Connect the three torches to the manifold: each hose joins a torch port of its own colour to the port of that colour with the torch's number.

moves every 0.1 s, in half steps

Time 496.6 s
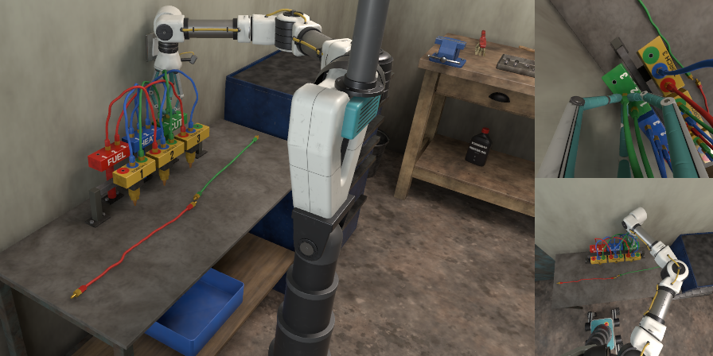C532 R434686637497600502492502400011t500489699i511507700m491507699e526606612

R505480495500496500500t500499499i500500499m499500499
R509462496500492500500t500498499i500501499m498501499
R519438502500484500500t500490500i507504499m491505500
R527416512502476500500t500486501i511506500m489506501
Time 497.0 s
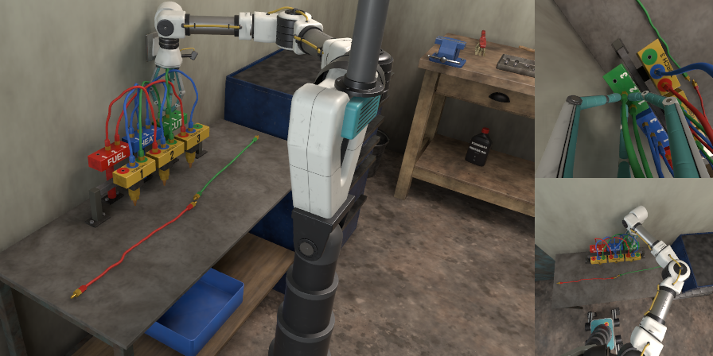C532 R435681637496600502495502400018t500485698i513509699m487508698e527605613

R536392520502470500500m491505501e527454510
R537370526502468500500t500495501i505502501m495502501e522444507
R528352524502474500500e511438502
R518344514500482498500e492434492
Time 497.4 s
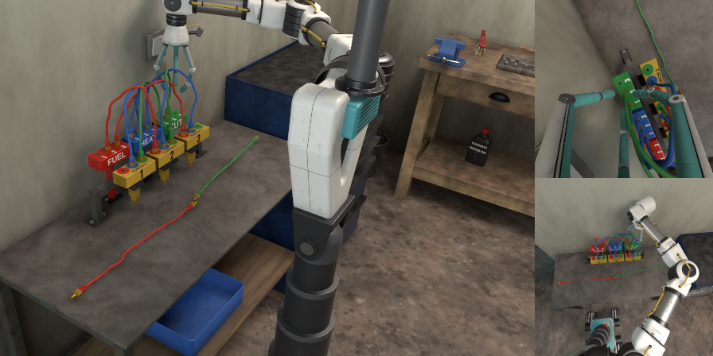C532 R440663641496600502511503401040t500474699i523514699m477513700e532597614

R510344491500492498500
R512354464501502498500
R527384424501510498500
R544418389501516498500
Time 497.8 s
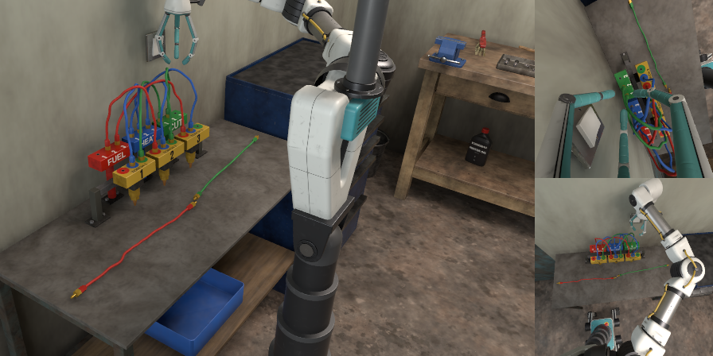C532 R442640638497600502513503401040t500473699i523513700m477513700e532587613

R556458364501520498500
R560486352501522498500e557494515
R557512349501524498500
R553534350501526496500
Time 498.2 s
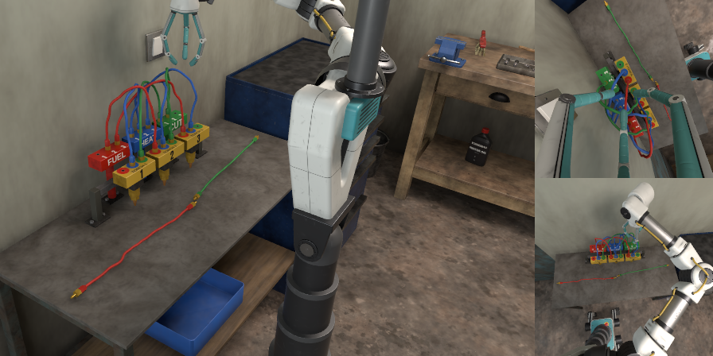C532 R450636617498600505502505400040t500473699i523513700m477513700e541585615

R547564358501528496500
R539590370501530496500
R529612386501532498500
R522626400503532497500e493542504
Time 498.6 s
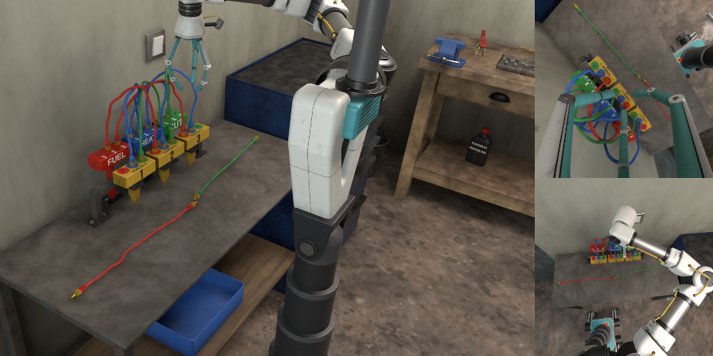C532 R457648596500600506486506401040t500473699i523513700m477513700e544589617

R513636413503532497500e484544502
R507642422503530497500
R504648431502530500500
R501650436502528500500
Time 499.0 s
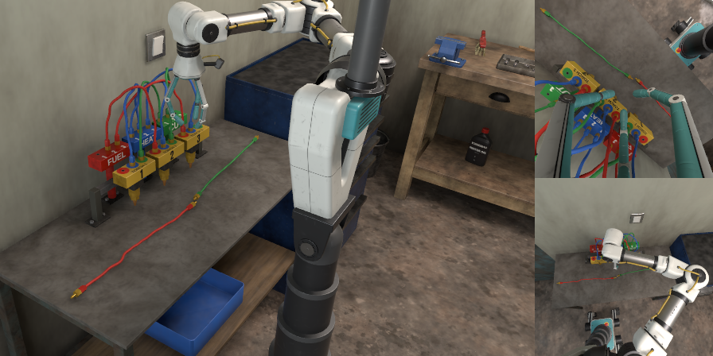C532 R459670584503600509469509405040t500473699i523513700m477513700e539597616

R502652438504528499500
R501652442504526499500e460572487
R500652447504524501500e463574484
R501652452504522501500e467572483
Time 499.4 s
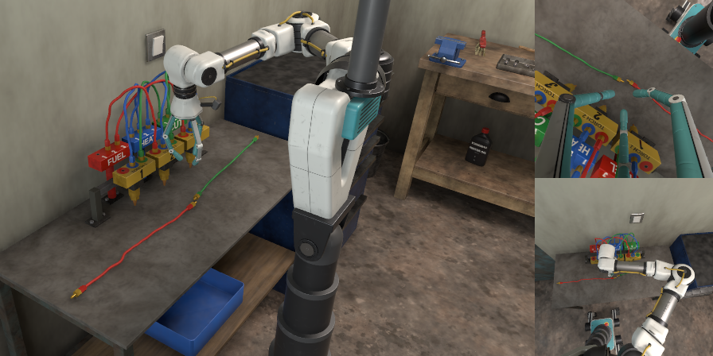C532 R459695575506599510456511411040t500473699i523513700m477513700e533608614

R502642465502516501500e477576483
R501630477e484570483
R502608489e493556487
R501584496
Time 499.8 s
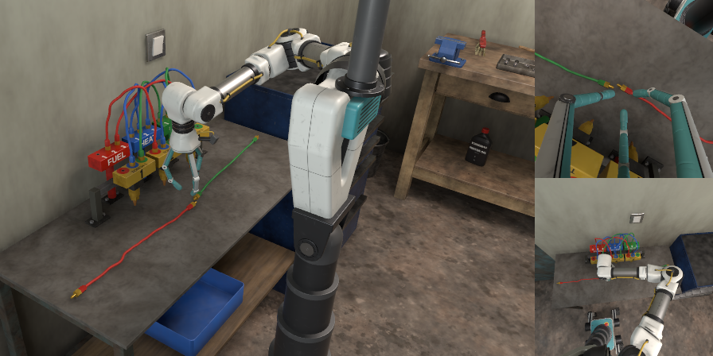C532 R459716571506599511450512414040t500473699i523513700m477513700e528619611

R501552498
hold
hold
hold
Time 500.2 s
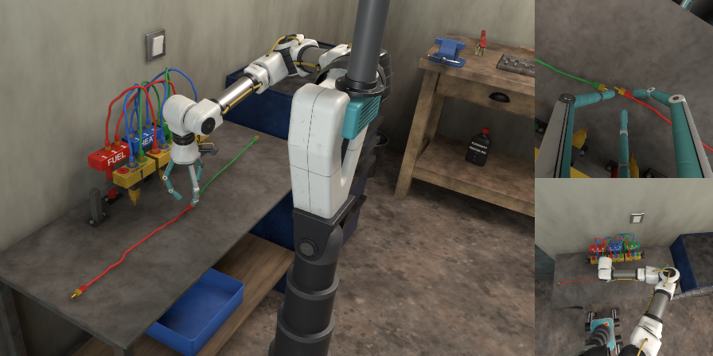C532 R459723571506599511450512414040t500473699i523513700m477513700e528622611

hold
R503512495
R505522495500498500500
R505530495
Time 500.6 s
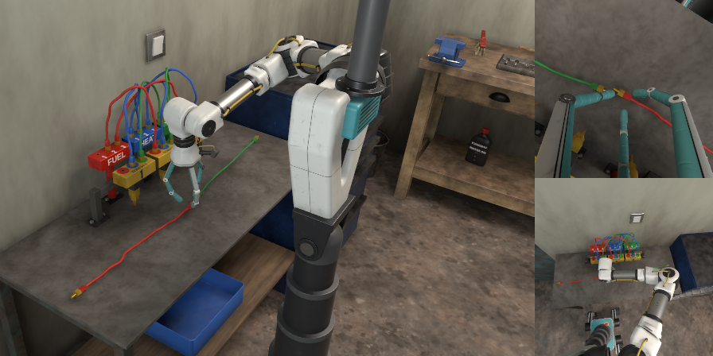C532 R460725571506599510450512414040t500473699i523513700m477513700e528623610

R503526497
R501522498
R501516498
R501512498
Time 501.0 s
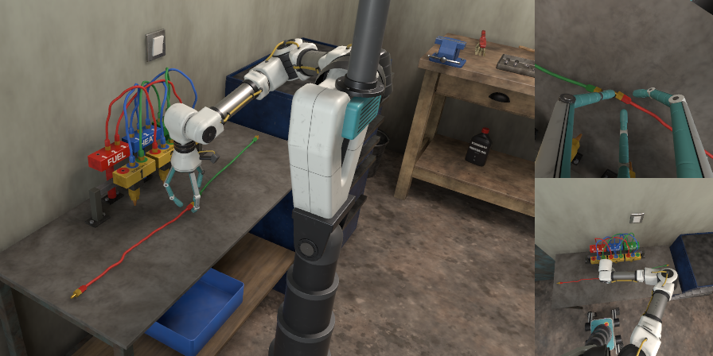C532 R460729571506599510450512414040t500473699i523513700m477513700e528625610

R501508498
hold
hold
hold
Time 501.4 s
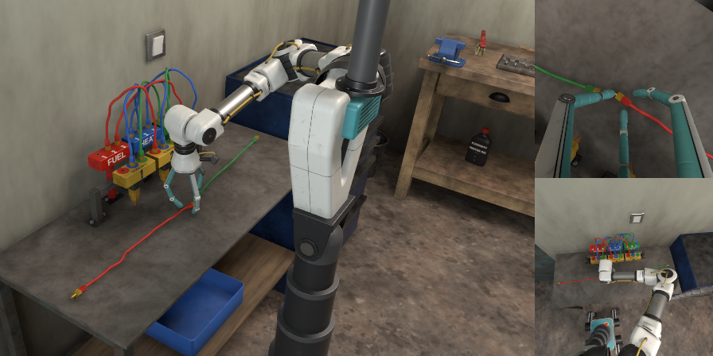C532 R460730571506599511450512414040t500473699i523513700m477513700e528626610

hold
Ri488493500m512494500
hold
Rm509495500
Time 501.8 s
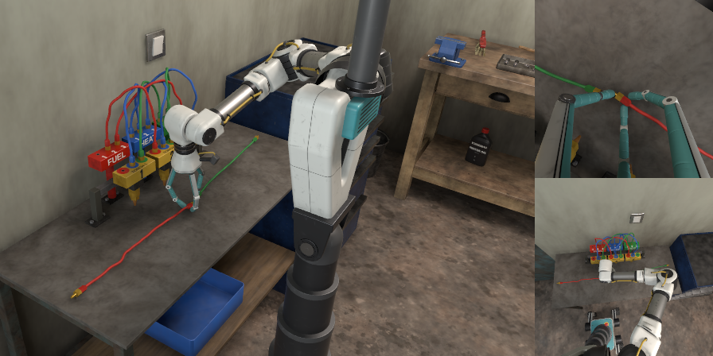C532 R460730571506599511450512414025t500473699i513508700m487508700e528626610

hold
hold
Ri497498499m502498499
Rm503498499
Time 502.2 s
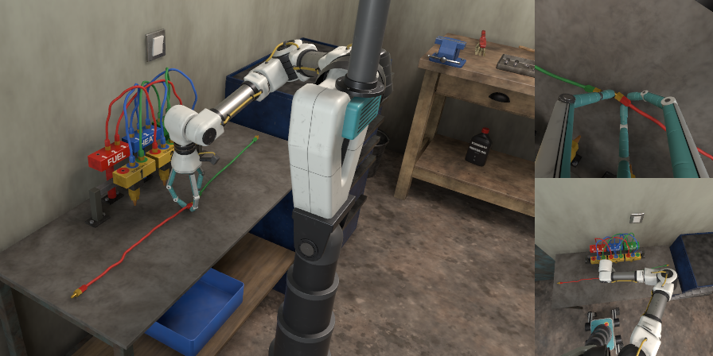C532 R460730571506599511450512414023t500473699i512507700m488507700e528626610

Ri496497498m504497498
Rm504498498
Ri496498498m505498498
hold
